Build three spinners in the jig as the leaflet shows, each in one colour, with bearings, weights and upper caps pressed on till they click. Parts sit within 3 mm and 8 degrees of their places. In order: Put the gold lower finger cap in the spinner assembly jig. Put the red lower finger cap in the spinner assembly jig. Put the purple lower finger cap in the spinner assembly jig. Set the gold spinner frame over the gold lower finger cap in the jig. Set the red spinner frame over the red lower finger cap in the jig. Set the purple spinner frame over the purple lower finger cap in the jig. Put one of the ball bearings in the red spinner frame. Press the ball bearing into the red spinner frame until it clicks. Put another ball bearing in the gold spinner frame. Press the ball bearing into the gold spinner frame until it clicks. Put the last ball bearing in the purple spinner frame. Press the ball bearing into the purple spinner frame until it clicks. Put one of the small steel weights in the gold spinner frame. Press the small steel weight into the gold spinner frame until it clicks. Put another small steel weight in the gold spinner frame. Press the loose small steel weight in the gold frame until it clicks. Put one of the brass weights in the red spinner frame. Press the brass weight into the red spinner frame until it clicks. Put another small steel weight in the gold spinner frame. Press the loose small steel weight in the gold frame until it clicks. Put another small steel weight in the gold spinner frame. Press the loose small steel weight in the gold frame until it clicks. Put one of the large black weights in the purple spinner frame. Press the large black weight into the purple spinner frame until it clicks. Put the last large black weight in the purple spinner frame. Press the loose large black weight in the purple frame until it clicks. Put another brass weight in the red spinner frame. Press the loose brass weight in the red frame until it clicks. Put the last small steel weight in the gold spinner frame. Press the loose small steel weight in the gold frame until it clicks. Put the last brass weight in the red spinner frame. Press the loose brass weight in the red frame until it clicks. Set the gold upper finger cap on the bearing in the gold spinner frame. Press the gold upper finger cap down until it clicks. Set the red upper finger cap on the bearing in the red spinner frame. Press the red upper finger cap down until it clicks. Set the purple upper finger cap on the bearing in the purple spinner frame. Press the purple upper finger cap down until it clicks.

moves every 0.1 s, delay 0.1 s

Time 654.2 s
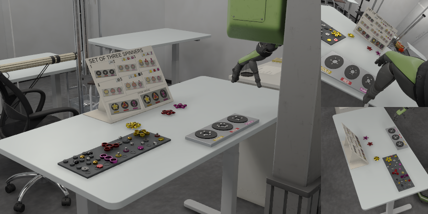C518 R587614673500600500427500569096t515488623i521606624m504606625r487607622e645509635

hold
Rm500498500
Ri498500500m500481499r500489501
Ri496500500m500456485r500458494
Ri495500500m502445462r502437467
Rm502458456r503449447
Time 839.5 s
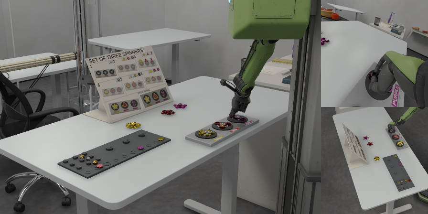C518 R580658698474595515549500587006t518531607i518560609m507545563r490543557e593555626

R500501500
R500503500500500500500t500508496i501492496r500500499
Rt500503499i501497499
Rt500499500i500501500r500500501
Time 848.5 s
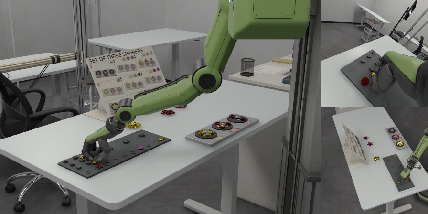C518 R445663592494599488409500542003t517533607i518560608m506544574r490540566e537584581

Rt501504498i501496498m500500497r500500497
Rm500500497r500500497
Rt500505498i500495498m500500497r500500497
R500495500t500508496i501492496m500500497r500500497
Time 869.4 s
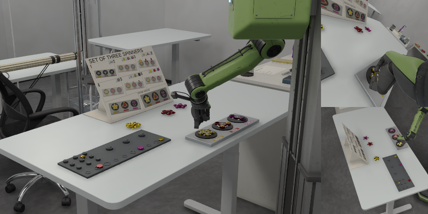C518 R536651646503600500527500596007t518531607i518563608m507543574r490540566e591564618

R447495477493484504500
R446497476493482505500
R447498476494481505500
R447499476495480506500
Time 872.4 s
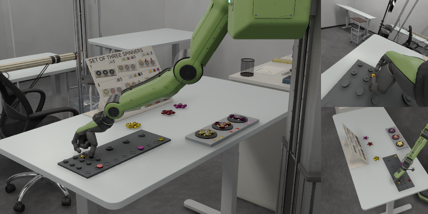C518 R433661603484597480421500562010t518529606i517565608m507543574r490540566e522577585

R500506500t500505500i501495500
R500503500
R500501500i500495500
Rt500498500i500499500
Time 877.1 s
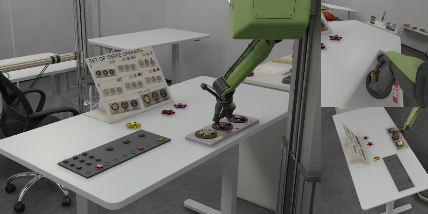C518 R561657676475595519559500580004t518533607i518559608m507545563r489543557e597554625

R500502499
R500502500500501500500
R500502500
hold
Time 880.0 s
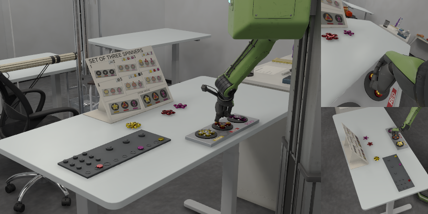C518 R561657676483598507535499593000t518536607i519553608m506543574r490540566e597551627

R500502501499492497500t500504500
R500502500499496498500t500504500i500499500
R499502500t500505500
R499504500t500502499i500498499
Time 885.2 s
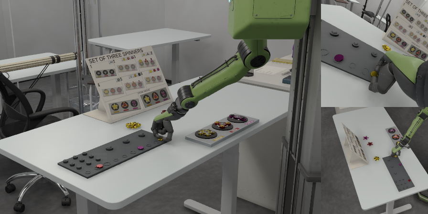C518 R502664643493600494432500574008t517530607i518563608m506543574r490540566e579572613

Rm500500497
Rt500503499i500497499m500500497r500500497
Rm500500497r500500497
R500499500m500500497r500500497
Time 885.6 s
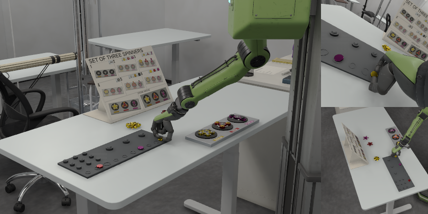C518 R502664643494600494432500574008t517530606i518562608m507543571r490540563e579572613

R500494500m500500497r500500497
R501487500500501500500m500500497r500501498
R508479501499507500500t501503499i501496499m500501498
R516475503497514500500
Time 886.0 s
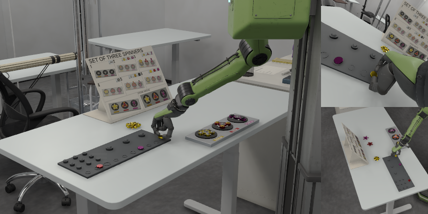C518 R503660644493600494434500575007t517531606i518562608m507543567r490541560e581570615

R525479504495521500500t500503499
R531486505495528499500
R532492505496531499500
R531495505497531500500
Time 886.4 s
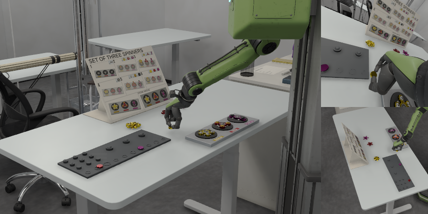C518 R514652645491599490464506593007t518531607i518562608m507544567r490541559e588562622

R531497504499531501500
R531499504500531501500
R530500504502531501500
R531501504503531501500
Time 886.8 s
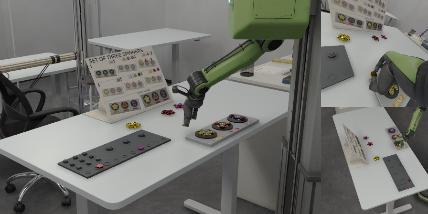C518 R527651648486599494510507599007t518531607i518562608m507544567r490541559e593559622

R531503504504531502500
R530505504505531502500
R527506503506528502500
R523508503505523501500
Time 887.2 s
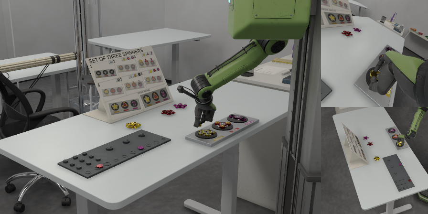C518 R541652650483598509553502584007t518531607i518562608m507544567r490541559e595561619

R515509502503516501500
R508508501502509501500
R503505500501504500500
hold
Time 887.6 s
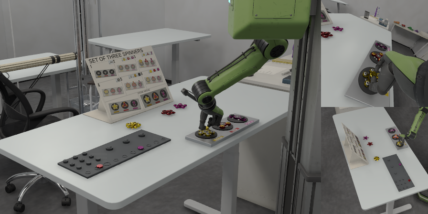C518 R547656651484597516570499571007t518531607i518562608m507544567r490541559e594564616

hold
R500500500500500500500
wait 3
R500501499
R500502499
R500502499
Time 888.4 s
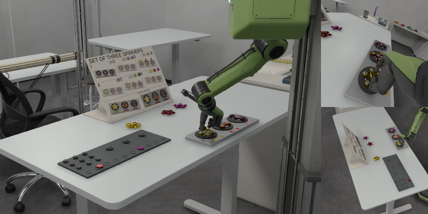C518 R547656651485597516571499571007t518531607i518562608m507544567r490541559e593565615

R500503500500501500500
R500503500
R500503500
R500503499499500500500
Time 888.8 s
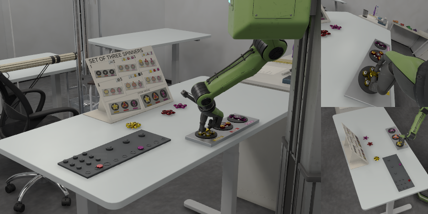C518 R547658651485598516571500570007t518531607i518562608m507544567r490541559e593566614

R500503499t500502499i500497499
Rt500501500i500499500
Rt500499500i500501500
Rt500497500i500502500
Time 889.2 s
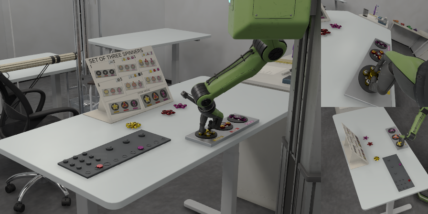C518 R547658650485598515571500570007t518531607i518562608m507544567r490541559e592566614

Rt500496501i500504500
Rt500498500i500504500
Rm500499504r500499503
Rm500499505r500499505
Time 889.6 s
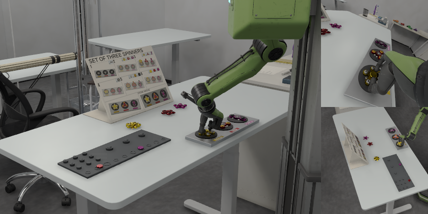C518 R547659650485598515571500570013t518527607i518566608m507544567r490541559e592566614

Ri499500499m500500506r500499505
hold
Rr500500502
Rm500500501
hold
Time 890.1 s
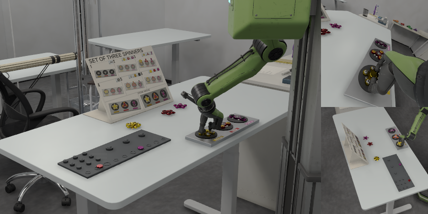C518 R547659650485598515571500570012t518528607i517566607m507544573r490540566e592566614

R500499500
R500497500
R500495500501499500500t500505499i500496500
R500495500500496499500
R500496501499494498500i501495501
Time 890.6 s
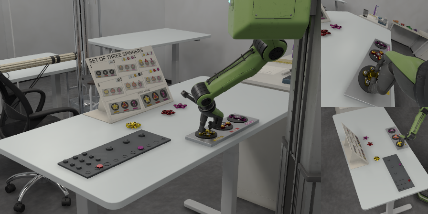C518 R547657650485598516571500571011t518528607i517565607m507544574r490540566e593566615

R499497501498493498500t500502500i501495500
R499498501498492498500i501495500
R500500501498492497500t500502501i500495500
R500502501498493497500t500503500i500495500
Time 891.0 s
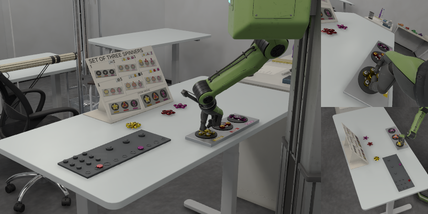C518 R547656651486598512563499578003t518533606i519559608m507544574r490540566e594564616

R500502501498495498500t500503500i500495500
R500502500499497499500t500503500i501495500
R499502500t500503500
R499503500t500503500
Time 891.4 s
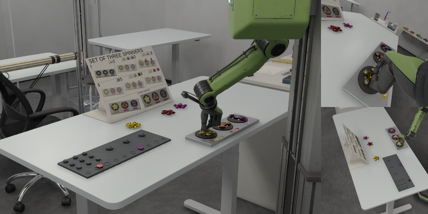C518 R547657651489599509556499583000t518536607i519553608m507544574r490540566e594563616

R500505501499500500500t500503500
R502507502t500504500
R503509502499500499500
R503510503t500503501
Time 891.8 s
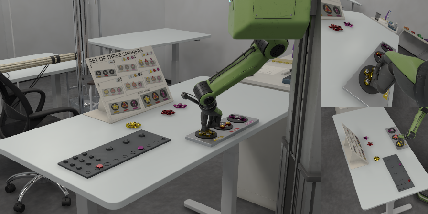C518 R547658651488599508556500583000t518540605i520551607m507544574r490540566e594564616

R503511504
R503511505
hold
R503511505499501499500
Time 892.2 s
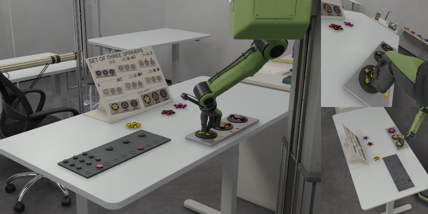C518 R547659651489599508556500583000t518541604i520552606m507544574r490540566e593565616

Rt500497502i499501502
Rt500502499i500497499m500500499r500500499
Rt501508497i501492497m500500497r500500497
R503506503499500500500t502513495i502489495
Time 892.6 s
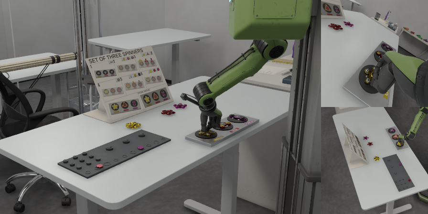C518 R547659651490599508556499583000t518540603i520552604m507544574r490540566e593565616

R502502502t502512496i502490496
R501498502500500500500t501508497i501493498
R501494501501500501500t501501501i500501501m500500502r500500502
R501489500501499501500t500496502i499506502r500500503
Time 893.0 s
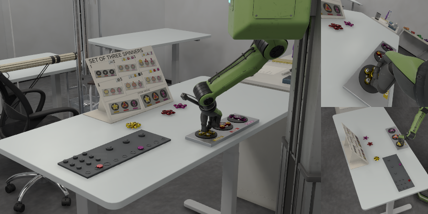C518 R547659651489599508556500583000t518541604i520551605m507544571r490540563e594564616

R499485498501497500500t500494502i499508502
R489483493500492499500t499487502i498514502m499500502
R478482486497486498500t499488502i498511501
R465486477494479496500m500500501
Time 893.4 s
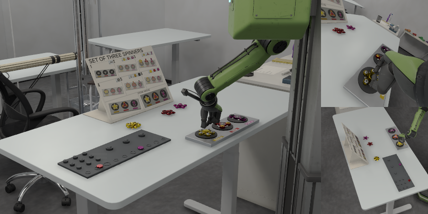C518 R545653650488599508551499586002t518534606i518560608m506544573r490540566e596561618

R456492470492474496500t500497500
R452495467491472497500
R453497467492472497500
R454499468493471498500
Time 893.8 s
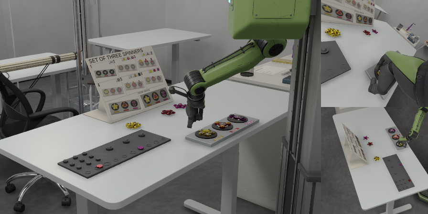C518 R527648637494600493517508598014t517527607i517567608m506544574r490540566e592564617

R455500468494470500500
R457500469496470501500
R457501469497470501500
R456502468499470501500
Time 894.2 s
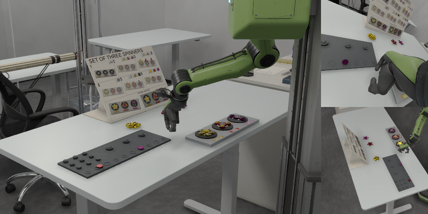C518 R508648624500599484474516595014t517527607i517567608m506544574r490540566e585572610

R454502467500470501500
R453503466501471502500
R452505465502471502500
R453506465503472503500
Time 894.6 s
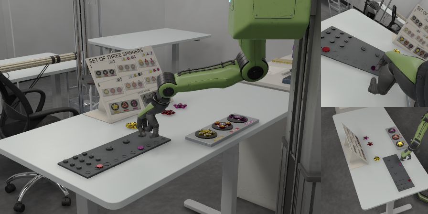C518 R488649610506599485435515574014t517527607i517567608m506544574r490540566e574581599

R453506465504473503500
R453509465505473504500
R454511466507473504500
R460514470507476505500
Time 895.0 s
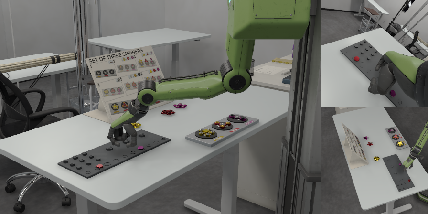C518 R467652595506600494410509542014t517527607i517567608m506544574r490540566e558586586

R469516476506481505500
R482515485504488503500
R492511493502494501500
R498506497
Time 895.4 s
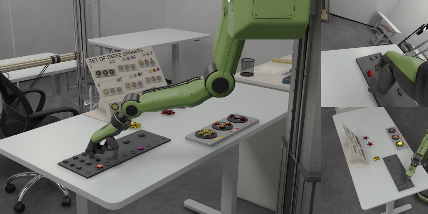C518 R452658585501600504401501515014t517527607i517567608m506544574r490540566e545586578

R500502499500500501500
hold
hold
hold
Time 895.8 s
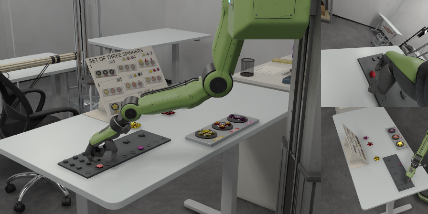C518 R452660585500600504401500513014t517527607i517567608m506544574r490540566e544586577

R498502501
R496503501
R495504500
R496505500
R498506500
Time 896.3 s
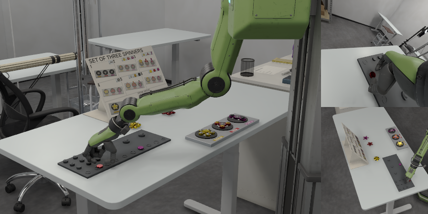C518 R450661585500600504401500513014t517527607i517567608m506544574r490540566e542586577

R500507500t500505500i500495500
R500505500500500500500i501495500
R500503500i501495500
Ri501495500
